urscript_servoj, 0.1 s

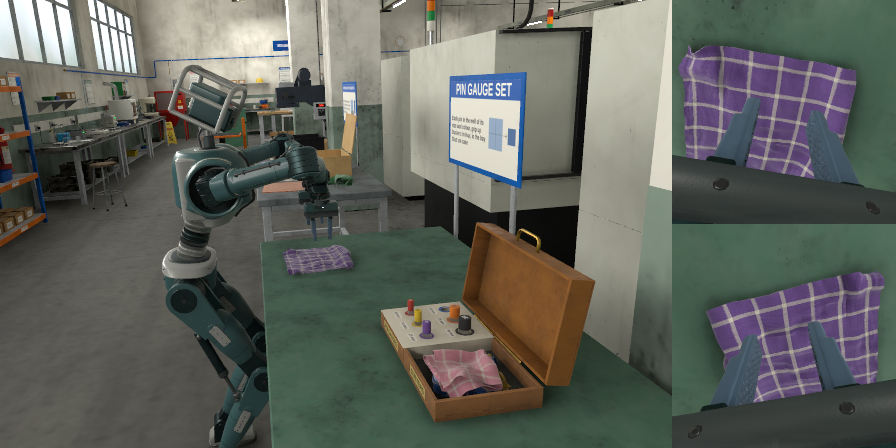R joints 109 32 -113 116 -80 72 -13, 385 -101 127, 0 0 -100, -100 -3 0, 41. L joints 103 38 -106 117 -85 79 -12, 386 125 125, 0 2 -100, 100 1 0, 41. Torso joints 368. Base. Camera 185 -1831 634, 14 96 -26, 99 -15 -5
servoj([1.9004, 0.5637, -1.9678, 2.0217, -1.4047, 1.2589, -0.2231]) # right
rq_move(160) # right
servoj([1.7954, 0.6599, -1.8568, 2.0472, -1.4850, 1.3749, -0.2032]) # left
rq_move(160) # left
set_torso([0.368])
set_base([0.000, 0.000, 0.0000])

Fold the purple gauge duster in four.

servoj([1.8062, 0.5168, -2.0247, 1.9850, -1.5139, 1.1750, -0.2059]) # right
servoj([1.7082, 0.6508, -1.9223, 2.0367, -1.5995, 1.2977, -0.1678]) # left
